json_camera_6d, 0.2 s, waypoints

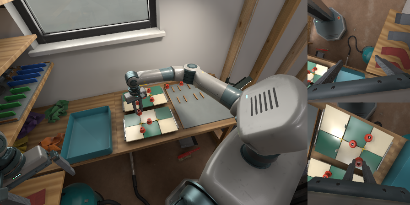R -99 57 945, 6 70 71, -88 37 -29, 26. L -341 275 467, 6 71 70, -75 50 -43, 128. Base. Camera 817, -6 -71 -70
{"right": {"position": [-0.099, 0.057, 0.945], "rotation": [0.471, 0.603, -0.644, -0.880, 0.375, -0.292], "gripper": 0.026}, "left": {"position": [-0.341, 0.275, 0.467], "rotation": [0.653, 0.503, -0.567, -0.755, 0.495, -0.430], "gripper": 0.128}, "base": [0.000, 0.000, 0.000]}

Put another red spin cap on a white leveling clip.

{"right": {"position": [-0.099, 0.061, 0.949], "rotation": [0.465, 0.605, -0.647, -0.883, 0.367, -0.291], "gripper": 0.000}, "left": {"position": [-0.340, 0.275, 0.467], "rotation": [0.655, 0.503, -0.564, -0.753, 0.497, -0.432], "gripper": 0.128}, "base": [0.000, 0.000, 0.000]}
